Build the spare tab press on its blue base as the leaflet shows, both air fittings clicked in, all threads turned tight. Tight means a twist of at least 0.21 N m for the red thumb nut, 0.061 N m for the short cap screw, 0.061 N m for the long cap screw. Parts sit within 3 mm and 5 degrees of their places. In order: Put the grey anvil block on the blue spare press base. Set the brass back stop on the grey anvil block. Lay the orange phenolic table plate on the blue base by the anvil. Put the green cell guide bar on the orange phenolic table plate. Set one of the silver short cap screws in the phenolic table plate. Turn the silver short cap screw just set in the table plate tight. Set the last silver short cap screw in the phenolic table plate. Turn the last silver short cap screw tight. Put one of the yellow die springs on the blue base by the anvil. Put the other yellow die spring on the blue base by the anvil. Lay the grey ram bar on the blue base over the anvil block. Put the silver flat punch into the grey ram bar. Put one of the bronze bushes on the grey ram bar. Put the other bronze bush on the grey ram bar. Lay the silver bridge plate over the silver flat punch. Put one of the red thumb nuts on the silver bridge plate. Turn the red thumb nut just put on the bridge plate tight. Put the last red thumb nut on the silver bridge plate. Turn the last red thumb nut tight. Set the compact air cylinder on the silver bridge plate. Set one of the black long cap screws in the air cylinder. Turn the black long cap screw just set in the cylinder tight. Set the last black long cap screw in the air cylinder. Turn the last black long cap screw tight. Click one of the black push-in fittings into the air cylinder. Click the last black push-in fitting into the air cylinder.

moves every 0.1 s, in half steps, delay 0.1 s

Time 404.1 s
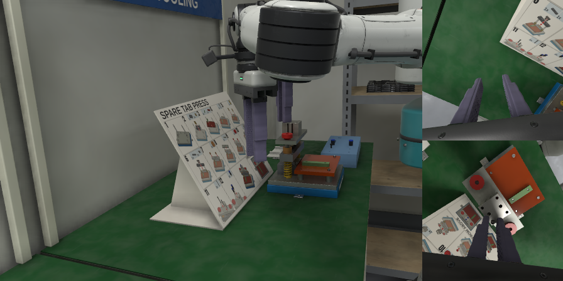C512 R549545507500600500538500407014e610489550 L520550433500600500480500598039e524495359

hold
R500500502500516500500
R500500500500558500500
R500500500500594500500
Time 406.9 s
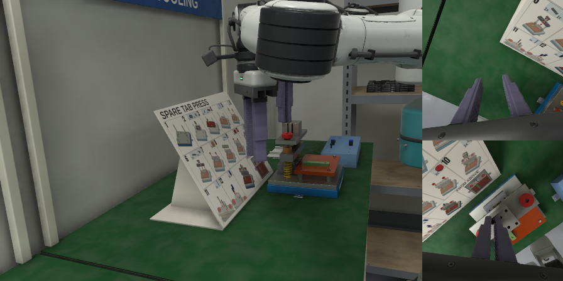C512 R549546507500600500598500520007e612478549 L520550432500600500480500598039e524495359

R498502502500608500500
R498502502500592500500
R500502502500550500500
hold
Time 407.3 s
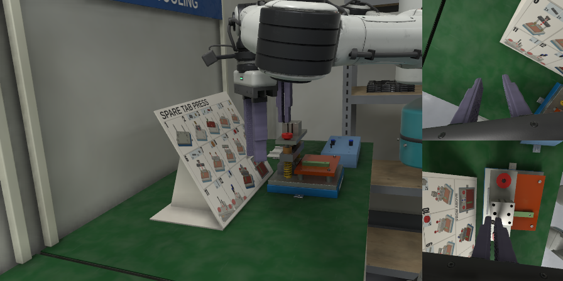C512 R549546507500600500584500446007e612475549 L520550432500600500480500598039e524495359

hold
R500502502502500500510
R500502502502500500508
hold
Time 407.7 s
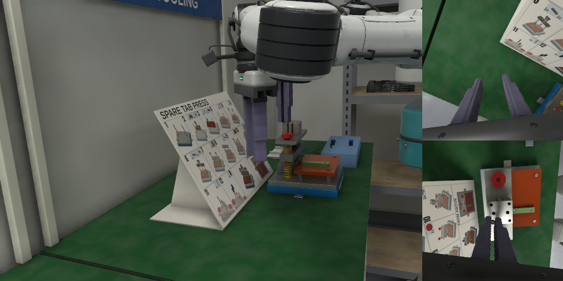C512 R549546507500600500580500440007e612475548 L520550433500600500480500598039e524495359

hold
R500500500500496500500
R500498498500462500500
R500498498500420500500e498504500
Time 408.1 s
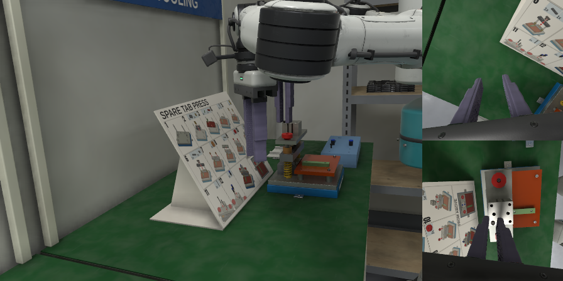C512 R549546507500600501581501441015e612475548 L520550433500600500480500598039e524495359

R500500500500398500500
R500502500500392500500
R498502500500392500500
R498500500500392500500
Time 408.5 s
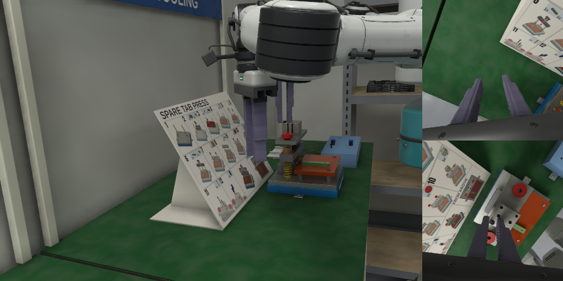C512 R549546507500600500600500507015e612477549 L520550433500600500480500598039e524495359

R500500500500392500500
R500500500500392500500
R500500500500390500500
R500500500500390502500
